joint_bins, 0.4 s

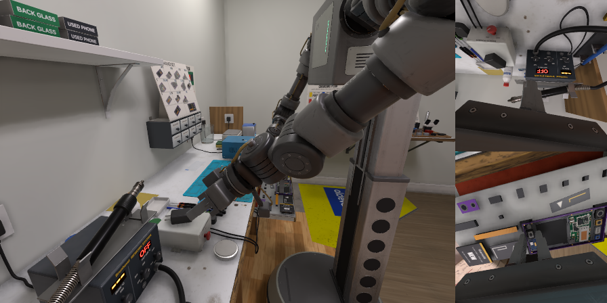R joints 22 18 -81 91 -63 -62 -35, 228 -94 41, 0 0 -100, -7 -100 0, 19. L joints 34 76 -86 110 13 -30 69, 474 462 259, 75 -6 -66, 19 97 13, 0. Torso joints 915. Base. Camera 329 843 528, 16 -94 -30, -99 -16 -3

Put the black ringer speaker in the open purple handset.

128 128 131 131 119 126 135 44 128 128 128 128 128 128 128 1 128 128 128 128
